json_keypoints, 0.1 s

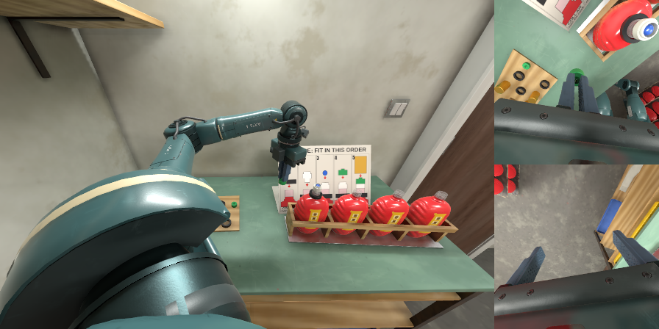R 377 -298 343, 0 0 -100, 0 100 0, 110. L 430 376 256, 0 0 -100, -8 -100 0, 8. Base. Head 56 32. Camera 79 74 587, 47 70 -54, 83 -56 0
{"right": {"points": [376.9, -298.2, 463.5, 376.9, -363.4, 343.6, 377.2, -233.4, 343.4]}, "left": {"points": [430.7, 375.4, 375.8, 429.1, 361.6, 255.8, 431.4, 389.9, 255.9]}, "base": [0.0, 0.0, 0.000], "head": [0.977, 0.566]}

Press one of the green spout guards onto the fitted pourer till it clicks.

{"right": {"points": [377.0, -298.5, 463.4, 376.9, -363.5, 343.5, 377.2, -233.5, 343.4]}, "left": {"points": [468.0, 337.1, 392.4, 468.7, 323.9, 272.4, 467.3, 350.5, 272.4]}}
